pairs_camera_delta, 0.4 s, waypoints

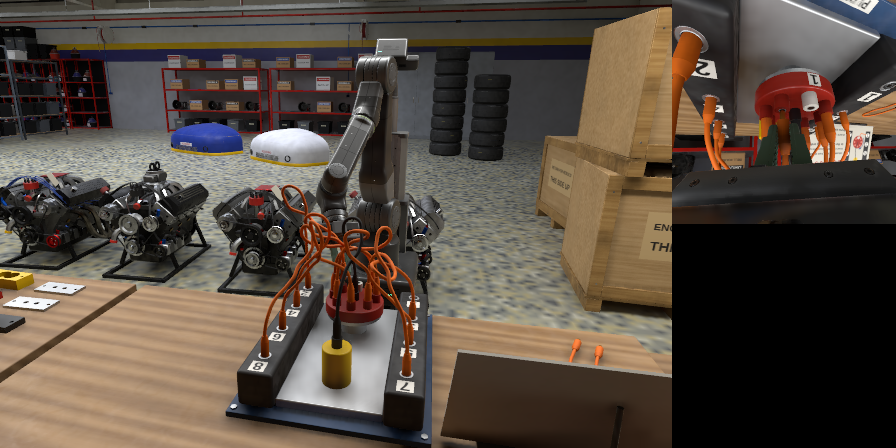R 17 111 1073, 13 87 -47, 98 -5 18, 14. Base. Camera 577, 1 -96 -29

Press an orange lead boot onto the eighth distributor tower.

position x=+0 y=+9 z=+3 grip=-14 | base forward=+0 left=+0 turn_left=+0.0
